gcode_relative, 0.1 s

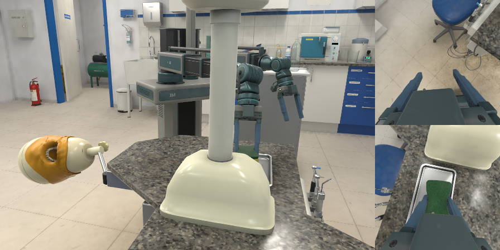R 789 -275 841, 34 -26 -91, -61 -79 0, 47. L 571 171 841, 42 1 -91, 0 -100 -1, 80. Camera 1397 -810 1160, -84 46 -28, 48 88 0

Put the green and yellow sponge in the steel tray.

T1 G91 G1 X3.3 Y2.4 Z0.1 A0.2 B-0.1 C-0.6 S44.9
